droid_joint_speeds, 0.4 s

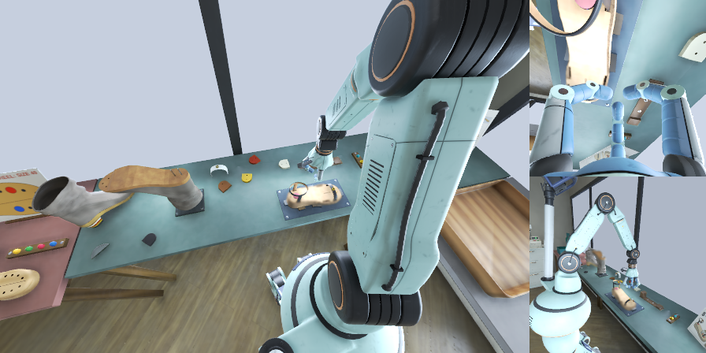R joints 24 21 124 0 28 1, 344 -173 102, -1 -5 -100, 91 -42 1, 18, tips 0 -17 132, 15 8 133, -15 9 133. Torso joints 279. Base. Camera 38 183 717, 51 -21 -84, -38 -93 0

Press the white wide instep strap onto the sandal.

[-0.58, 0.15, -0.32, -0.10, 0.16, -0.06, 0.87, 0.000, 0.000, 0.000, 0.000, 0.000, 0.000, 0.000, 0.000, 0.000, 0.000, 0.000, 0.000, 0.000]
